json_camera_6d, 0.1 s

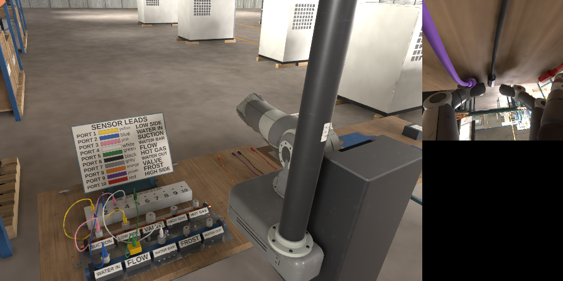R 449 319 1363, 36 93 -7, 87 -31 38, 26, tips 0 -26 158, 30 124 157, 0 23 160, -30 125 157. Base. Camera 898, 3 -89 -45
{"arm": {"position": [0.449, 0.319, 1.363], "rotation": [-0.329, 0.202, 0.923, 0.873, -0.308, 0.378], "gripper": 0.026, "thumb": [0.000, -0.026, 0.158], "index": [0.030, 0.124, 0.157], "middle": [0.000, 0.023, 0.160], "ring": [-0.030, 0.125, 0.157]}, "base": [0.000, 0.000, 0.000]}

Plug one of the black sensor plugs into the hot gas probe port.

{"arm": {"position": [0.443, 0.315, 1.374], "rotation": [-0.329, 0.199, 0.923, 0.873, -0.309, 0.378], "gripper": 0.026, "thumb": [0.000, -0.026, 0.158], "index": [0.030, 0.124, 0.156], "middle": [0.000, 0.023, 0.160], "ring": [-0.030, 0.124, 0.158]}, "base": [0.000, 0.000, 0.000]}
